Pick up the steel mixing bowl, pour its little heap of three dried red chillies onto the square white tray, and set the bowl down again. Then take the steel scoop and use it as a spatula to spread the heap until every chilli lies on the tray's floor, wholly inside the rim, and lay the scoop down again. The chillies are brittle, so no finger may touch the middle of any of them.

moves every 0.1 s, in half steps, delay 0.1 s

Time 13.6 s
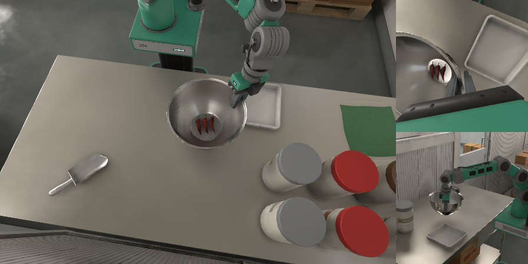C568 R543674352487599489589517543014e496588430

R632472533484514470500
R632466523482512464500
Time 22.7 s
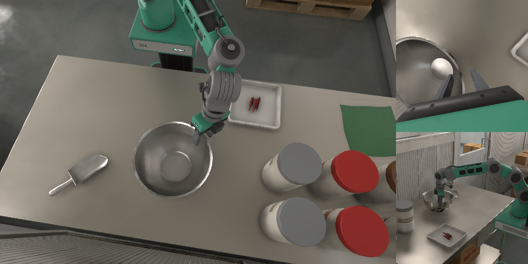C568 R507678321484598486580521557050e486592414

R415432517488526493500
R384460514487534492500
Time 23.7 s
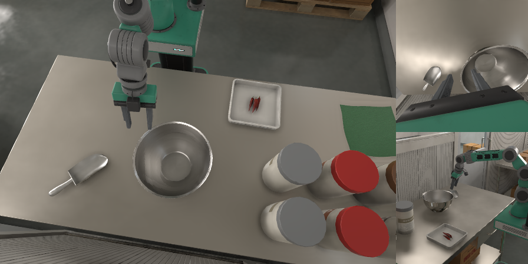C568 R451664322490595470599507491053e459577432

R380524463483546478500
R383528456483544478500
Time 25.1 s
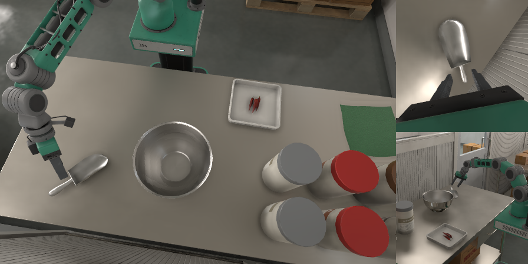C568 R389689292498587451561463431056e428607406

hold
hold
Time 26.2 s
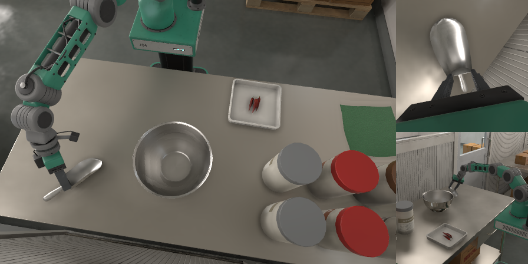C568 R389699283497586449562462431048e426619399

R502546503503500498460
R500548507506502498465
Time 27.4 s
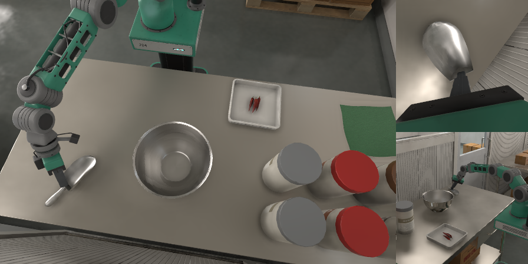C568 R388700283496586449562462431000e427619400

R507490510507498495540e499498503
R498466518503500498540
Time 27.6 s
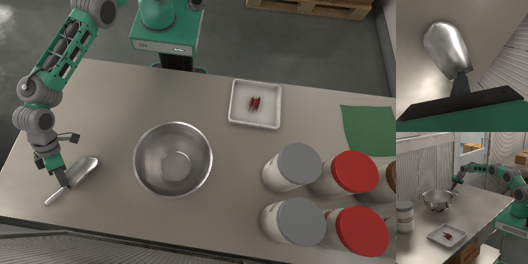C568 R389700284497587451562463431000e427620400

R488444525500500500540
R486444529500500500540
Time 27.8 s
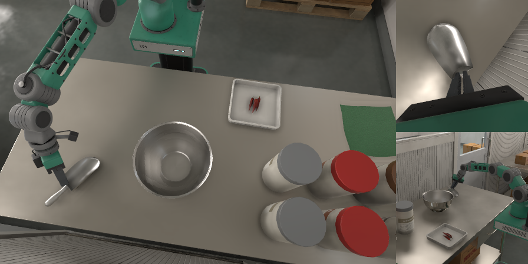C568 R388694286497587450562462431017e427615402

R487462523502500499538
R491480516
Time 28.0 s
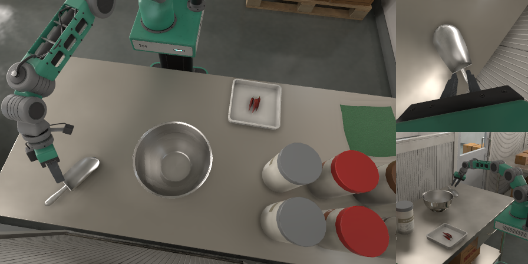C568 R387690288497587451562463431035e427611404

hold
hold
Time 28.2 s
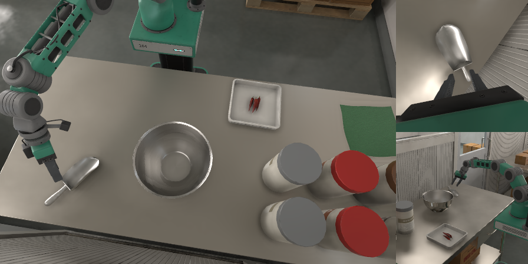C568 R386689289497587451561463431053e426610405

hold
hold
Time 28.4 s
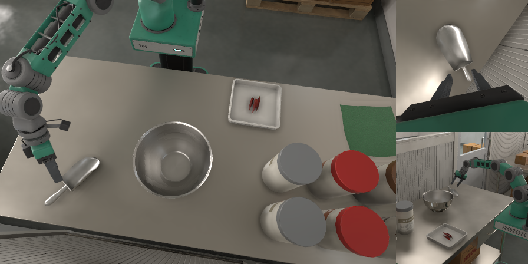C568 R386689289497587451561463430055e426610405

hold
hold
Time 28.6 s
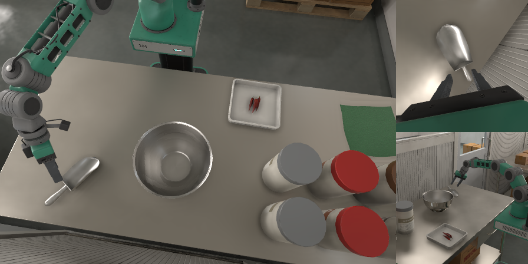C568 R386689289497587451561463430055e426610405

R503500498
R505500497
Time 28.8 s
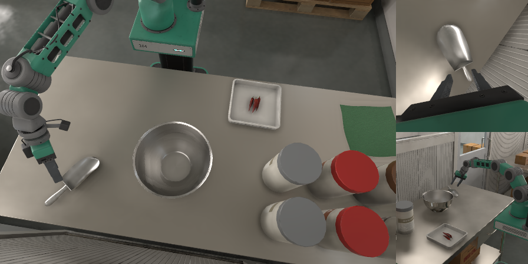C568 R386689289497587451561463431055e426611405

hold
hold
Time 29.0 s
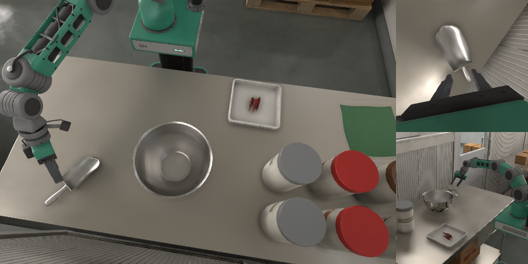C568 R386689289497587451562463431055e426611404

hold
R501508487499496506500
R502516474497490514497
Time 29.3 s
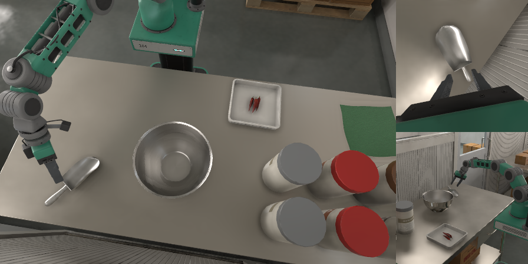C568 R386689288497587451563463431055e427611404

R504526466496486522500
R500532464495484525500
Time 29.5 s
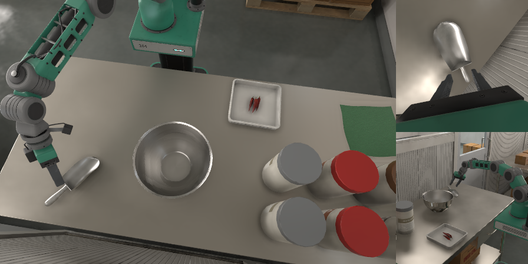C568 R387692285493586449568467435055e428613402

R496546459496488519500
R492556457498494511494
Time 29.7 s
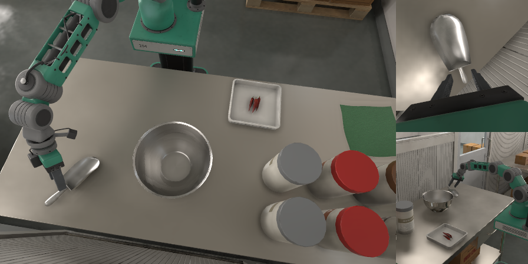C568 R386696281490585448574471439052e429618400

R492554464
R494540473497500502500
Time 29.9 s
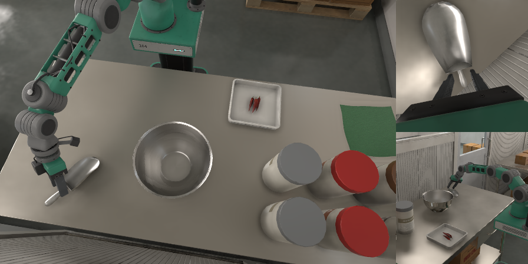C568 R386702277489585448575473439048e428625396

R497522485
hold
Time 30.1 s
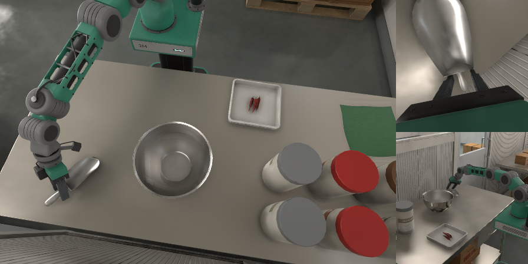C568 R385704275489584447575473440048e428629395

hold
R500502500500500500460
R500500500500500500460
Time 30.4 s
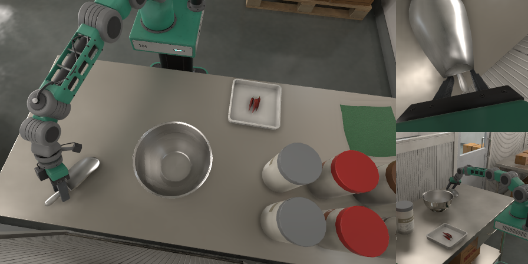C568 R385704275488584447575473440048e428629395

R500500500500500500460
hold
hold
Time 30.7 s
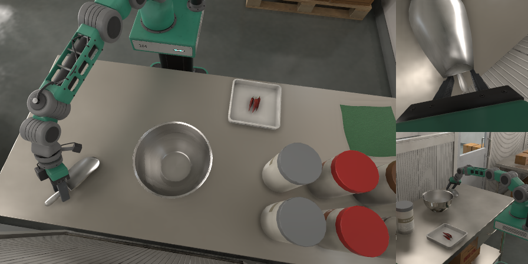C568 R385704275488584447575473440045e428629395

R500500500500500500460
hold
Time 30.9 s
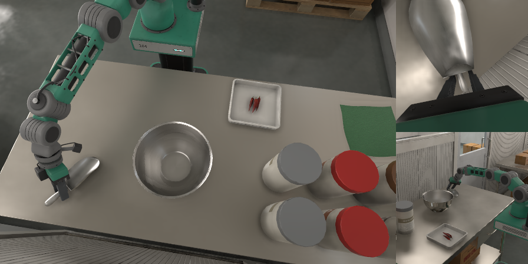C568 R385704275488584447575472440027e428629395

hold
hold
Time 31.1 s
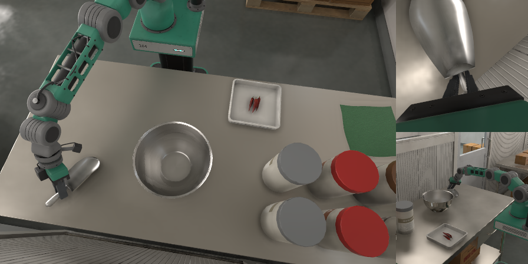C568 R385704275488584447575472440018e428629395

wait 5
R497500499
hold
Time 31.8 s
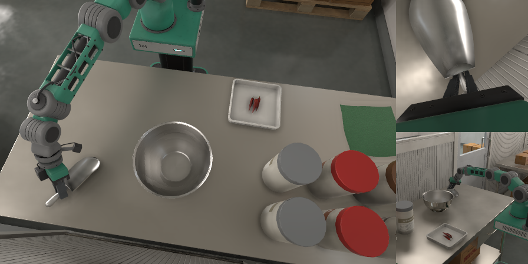C568 R385704275488584447575472440018e428629395

hold
hold
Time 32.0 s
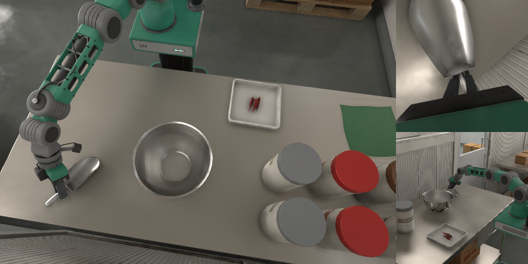C568 R385704275488584447575472440018e428630395

R500476500
R501448502
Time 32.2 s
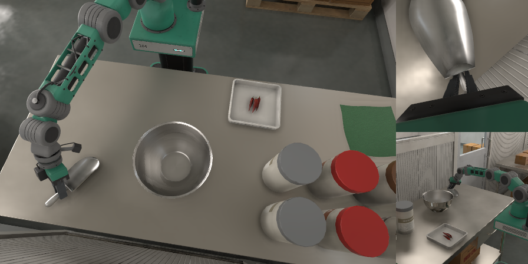C568 R385704275488584447575473440018e428629395

R509414506500498500500
R523402516499494498500
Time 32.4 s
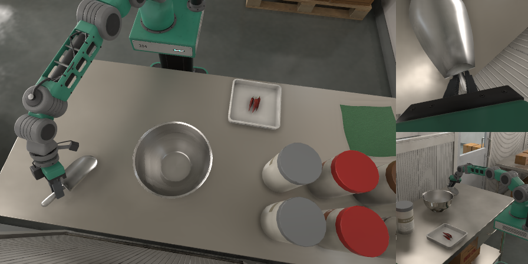C568 R385695275488584447575472440018e429624397

R549406532498490497500
R575420550498488497500
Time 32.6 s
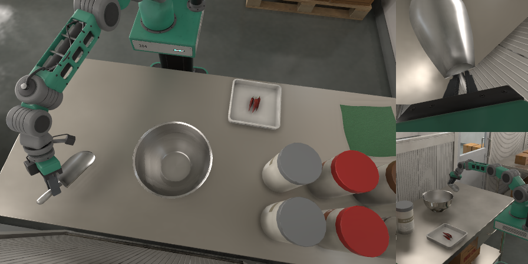C568 R389685278491583445577471443018e430614400

R596444563496486498500e542384566
R605460569496484498500e546396570
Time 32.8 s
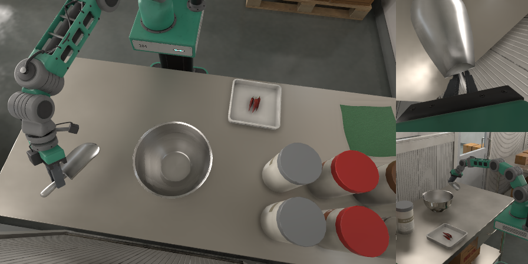C568 R399679284493582443579470447018e435602407

R607472572495480496500e545414573
R609472571495480496500e541430574
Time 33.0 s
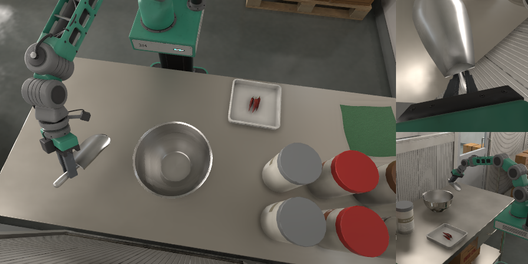C568 R410676291497581441582468453018e440592415

R608472569495480496500e541440574
R611470570493478497500e539446575
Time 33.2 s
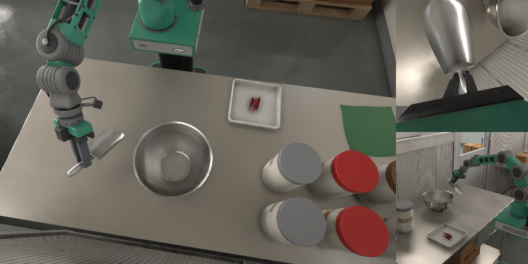C568 R420673298502579439585466459018e444586423

R611470570491478497500e536454574
R609470568491476497500e536460577
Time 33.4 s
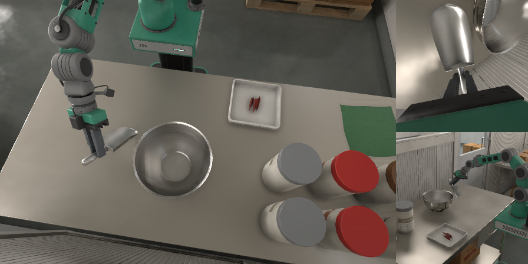C568 R431670305507577436588465467018e448581431

R612472569491476497500e534468574
R613474566489476498500e531472573
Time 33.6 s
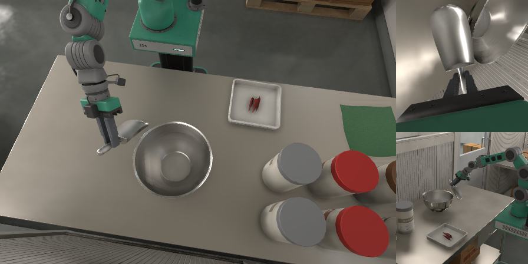C568 R442667312513574434590463476018e452577439

R616478564486476497500
R617478561484476499500
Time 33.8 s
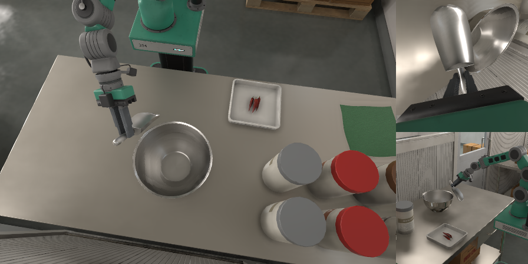C568 R454665319518571432591462485018e455575446

R618480560484476499500
R619480557484478499500
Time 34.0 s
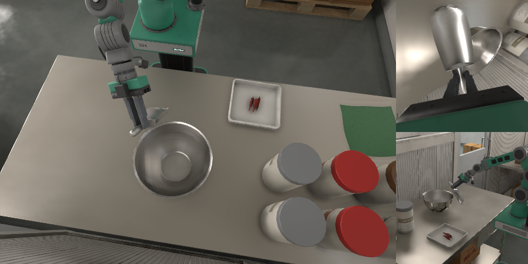C568 R466662325524567429592461494018e457574454

R619484554483478500500
R621486553483478500500
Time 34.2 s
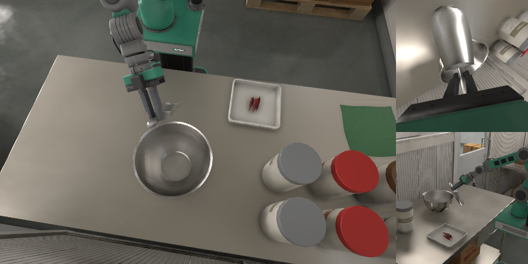C568 R478661330529562427592461503018e459573460

R623486552481478501500
R621486550481480501500
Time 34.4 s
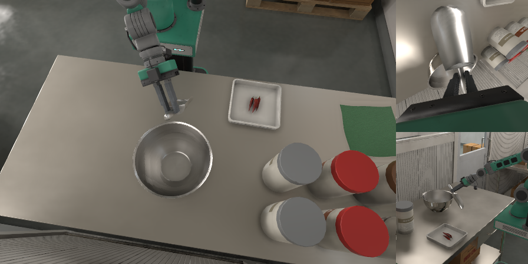C568 R490659336534558426592462513018e459573465

R620490549481482501500
R622492547480482499500
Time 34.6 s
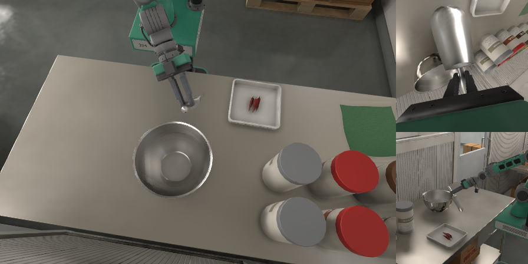C568 R503658341539553424591464521018e458574469

R624492546480482499500
R623492545479484502500
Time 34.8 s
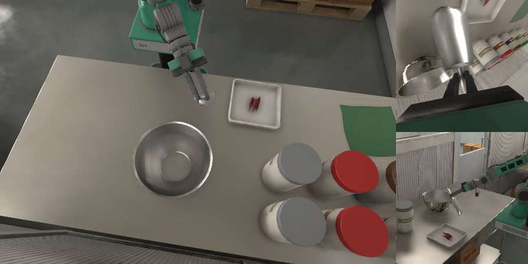C568 R515658345543547423589465529018e457574470

R624494544479486502500
R623496542481486501500
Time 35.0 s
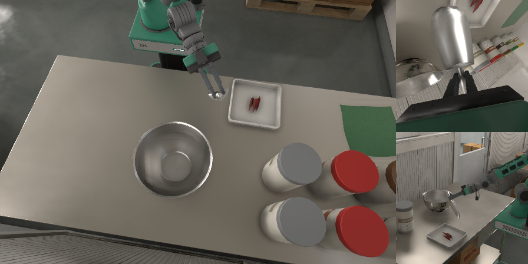C568 R528657350546542422588469536018e457574468

R625496541481486501500
R625498541482488502500
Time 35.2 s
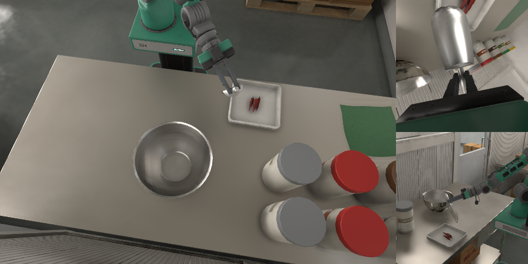C568 R540657354550537422586472542018e459575464

R625500541484490501500
R624502539484492501500
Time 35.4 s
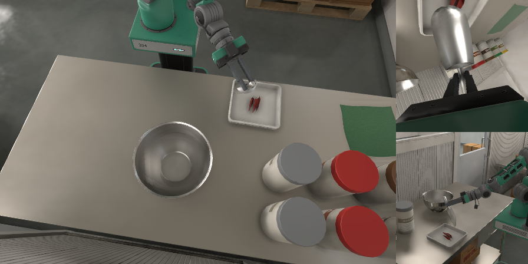C568 R553657358552533422585475546018e465576460

R620502537486492500500
R613502534487494499500
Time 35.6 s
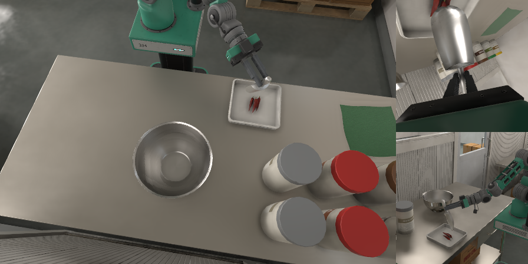C568 R563657361554530421584477549018e468577458

R591500527490494500500
R564500519493496500500
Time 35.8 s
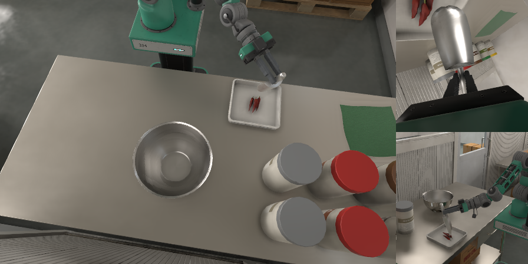C568 R576657365556526421583480552018e480581455

R534500511
hold
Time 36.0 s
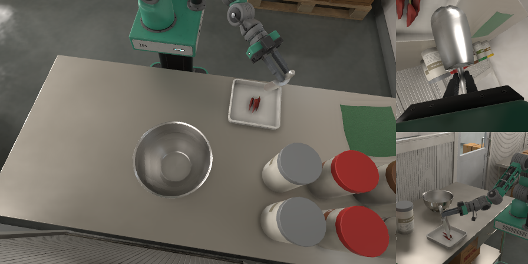C568 R580657366556525421583481553018e483582455

hold
hold
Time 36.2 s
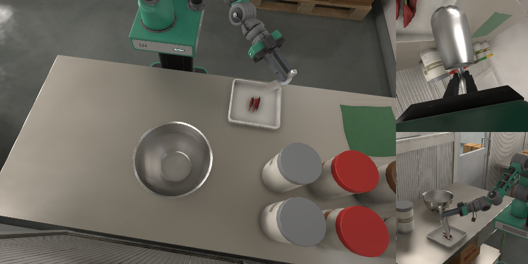C568 R580657366556525421583481553018e483582455

hold
R491502516499494506500
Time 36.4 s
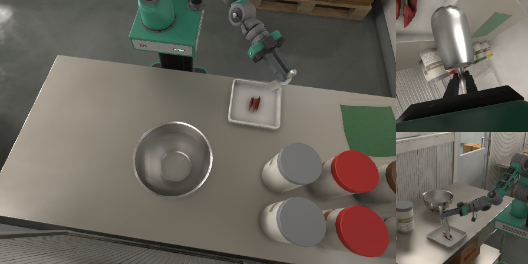C568 R580657366556525421583481553018e483582455

R485508532499490513500
R483520536499488516500
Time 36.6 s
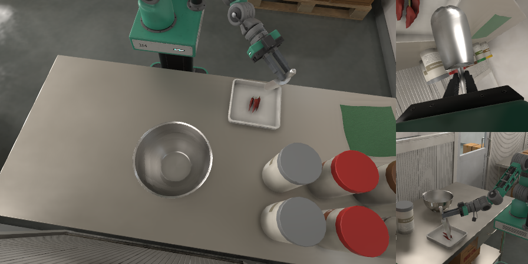C568 R579658369558527423581484556018e480581456

R487534531499488516500
R492542517500492510500
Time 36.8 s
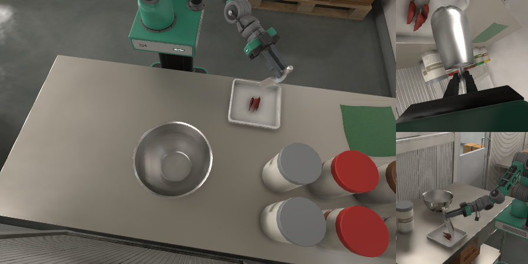C568 R577661372560530425580489559018e478580457

R496538505
R499526488
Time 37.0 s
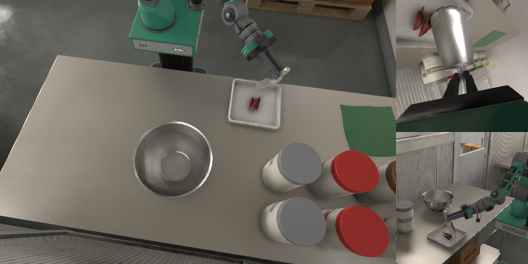C568 R577665373560531426579490560018e480581456

R500514476
R495504465
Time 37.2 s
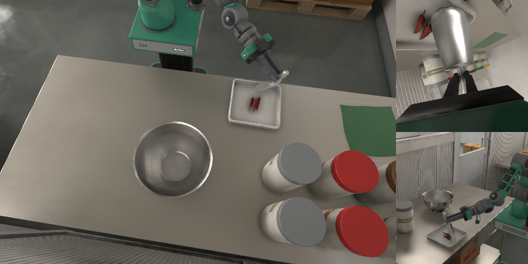C568 R577667371560531426579490560018e481582455

R491500458
R482498456
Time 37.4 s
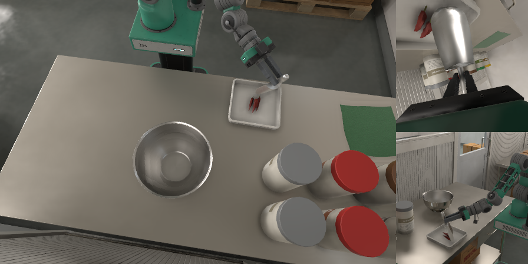C568 R576667367560531426579490560018e481582453

R473498460
R464498469
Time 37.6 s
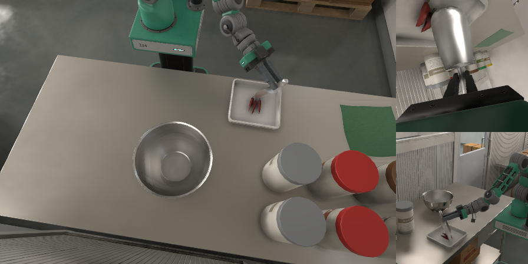C568 R574667362560531426579490560018e480582452

R458498478
R455498484
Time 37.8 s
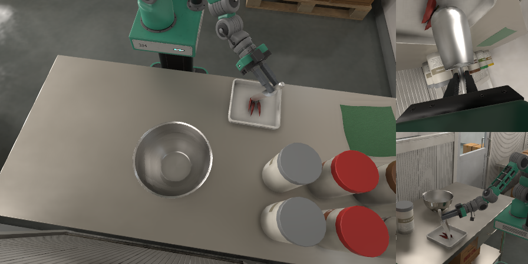C568 R570667360560531426579490560018e478581452

R453500488
R453500491
